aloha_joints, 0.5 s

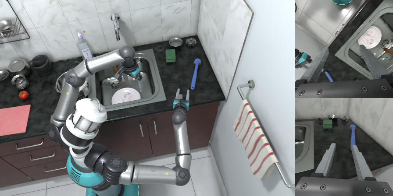R joints 63 60 -57 103 -128 31 28, 599 -187 267, 88 40 -28, 41 -91 -2, 42. L joints 140 3 -114 55 141 -104 48, 400 -12 419, 0 0 -100, 0 100 0, 80. Torso joints 62. Camera -148 -586 1394, 43 39 -81, 57 -81 -9
[2.439, 0.046, -1.987, 0.962, 2.467, -1.819, 0.846, 1.00, 1.098, 1.045, -0.994, 1.802, -2.228, 0.544, 0.495, 0.52, 0.062]

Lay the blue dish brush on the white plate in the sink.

[2.438, 0.046, -1.988, 0.962, 2.467, -1.819, 0.846, 1.00, 1.255, 0.689, -1.109, 1.206, -1.993, 0.585, 0.120, 0.52, 0.062]
